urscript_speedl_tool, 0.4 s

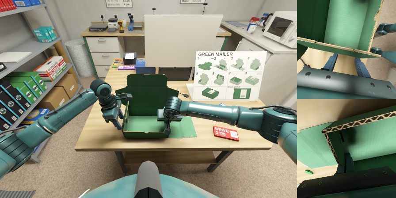R 97 543 413, 0 93 37, -100 0 0, 2. L -135 493 367, 21 98 0, -2 0 -100, 52. Base. Head 0 43. Camera 561, 0 68 73, 100 0 0

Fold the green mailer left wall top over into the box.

speedl(in_tool([0.000, 0.000, 0.000, 0.00, 0.00, 0.00]), a=5) # right
rq_move(255) # right
speedl(in_tool([0.007, 0.008, -0.009, 0.55, -0.24, 0.14]), a=5) # left
rq_move(120) # left
set_base([0.000, 0.000, 0.000])
set_head([0.00, 0.00])
